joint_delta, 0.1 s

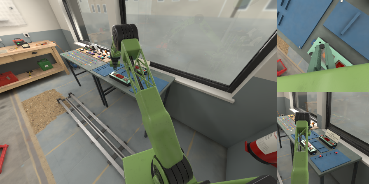R joints -9 48 78 4 27 10, 1101 165 908, 45 10 -89, -4 -99 -13, 13. Torso joints 546. Base. Head -16 42. Camera 20 172 1474, 71 -20 -67, -28 -96 0

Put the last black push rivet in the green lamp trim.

R483513494405469498495 B500500500
